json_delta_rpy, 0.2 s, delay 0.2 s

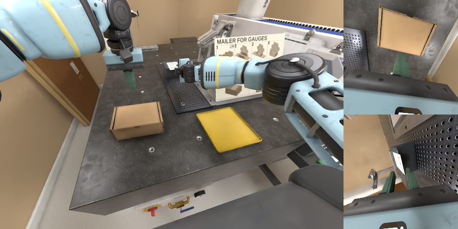R 845 -226 101, 95 -2 -33, -33 1 -95, 30. L 613 29 164, 0 0 -100, 4 100 0, 0. Base. Head -14 46. Camera 209 -20 399, 68 -17 -72, -25 -97 0

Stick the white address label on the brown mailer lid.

{"right": {"position": {"x": 17.0, "y": 0.1, "z": -6.8}, "rotation": {"roll": -0.2, "pitch": -5.5, "yaw": 0.5}, "grip": 0.23}}
